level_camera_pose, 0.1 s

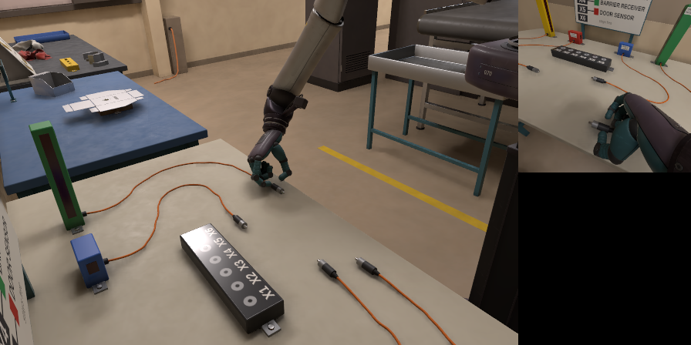R 12 487 830, 27 88 -39, -82 0 -57, 14, tips 17 26 106, 17 67 108, 6 44 74, -10 40 66, -21 39 60. Base. Camera 501, -3 48 88, 100 6 0
R503622457527588461418500443014t500500500i500500500m500500500r500500500l500500500 B500500500

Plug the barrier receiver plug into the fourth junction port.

R503625457527588461418500443014m500500501l500500501
